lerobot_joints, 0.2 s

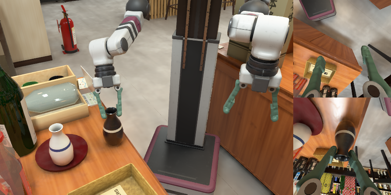R joints 3 -2 81 16 -58 -37, 428 -196 776, 42 27 -87, -54 84 0, 32. L joints 27 -2 79 0 -105 9, 467 212 896, 0 0 -100, 0 100 0, 100. Torso joints 879. Camera 1074 118 1307, -80 -24 -55, -29 96 0
{"right_j1.pos": 2.6, "right_j2.pos": -1.7, "right_j3.pos": 80.6, "right_j4.pos": 16.3, "right_j5.pos": -58.2, "right_j6.pos": -37.4, "right_grip.pos": 32, "left_j1.pos": 27.0, "left_j2.pos": -1.8, "left_j3.pos": 79.3, "left_j4.pos": 0.2, "left_j5.pos": -105.0, "left_j6.pos": 8.5, "left_grip.pos": 100, "t1.pos": 879.1}

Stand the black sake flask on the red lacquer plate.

{"right_j1.pos": 2.5, "right_j2.pos": -1.7, "right_j3.pos": 80.7, "right_j4.pos": 16.3, "right_j5.pos": -58.1, "right_j6.pos": -37.5, "right_grip.pos": 0, "left_j1.pos": 27.0, "left_j2.pos": -1.7, "left_j3.pos": 79.3, "left_j4.pos": 0.2, "left_j5.pos": -105.0, "left_j6.pos": 8.5, "left_grip.pos": 100, "t1.pos": 879.0}
